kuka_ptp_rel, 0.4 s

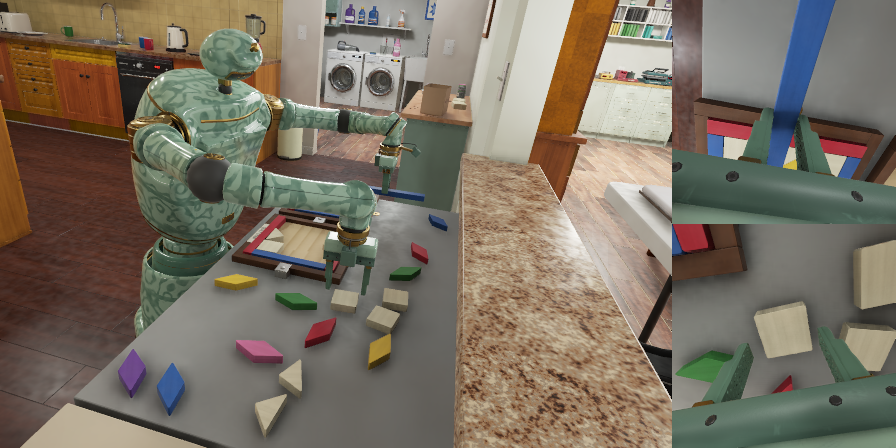R joints 112 29 -100 67 -115 99 -99, 670 -218 51, -1 0 -100, 96 28 -1, 70. L joints 94 59 -68 101 125 -124 -86, 561 337 91, 2 1 -100, 19 -98 -1, 23. Torso joints 137. Base. Camera 962 -982 592, -36 83 -43, 90 43 8

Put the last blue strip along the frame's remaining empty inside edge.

R: PTP_REL {A1 -0.05, A2 -0.08, A3 0.00, A4 -0.16, A5 0.00, A6 -0.03, A7 -0.06}
L: PTP_REL {A1 3.47, A2 -5.58, A3 -5.89, A4 17.22, A5 1.22, A6 1.60, A7 22.66}
L: GRIP(0.0)
